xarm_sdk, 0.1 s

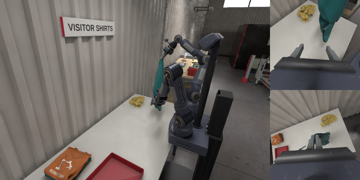R 407 -248 637, 56 7 -82, -17 -97 -19, 5. L 344 -31 247, 38 -60 -70, -85 -53 0, 80. Base. Camera -26 1124 889, 42 -82 -39, -88 -47 4
right.set_servo_cartesian([406.6, -247.5, 636.6, -166.7, -32.2, -17.1])
right.set_gripper_position(36)
left.set_servo_cartesian([344.0, -30.9, 247.3, -179.9, -45.3, -57.9])
left.set_gripper_position(620)
base.move(0.0, 0.0, 0.0)

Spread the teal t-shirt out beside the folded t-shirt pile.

right.set_servo_cartesian([406.5, -247.4, 636.6, -166.7, -32.2, -17.1])
right.set_gripper_position(48)
left.set_servo_cartesian([343.9, -31.0, 247.3, -179.9, -45.2, -57.9])
base.move(-0.1, -0.1, 0.0)
